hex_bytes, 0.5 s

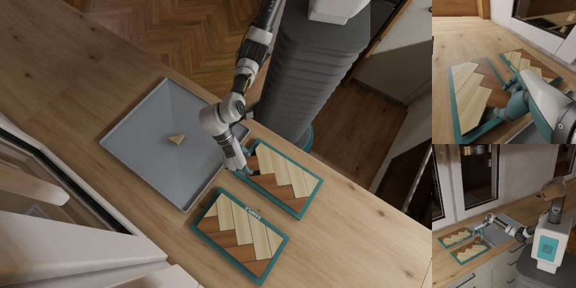R 107 789 276, 51 86 4, 9 -1 -100, 31, tips 15 12 125, 15 72 126, 6 45 63, -10 42 56, -22 41 51. Base. Camera 851, -1 91 41, 100 1 0

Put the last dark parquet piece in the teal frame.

80486C85581D7FB79BD4E800800800800800800800800800800800800800800800800800800
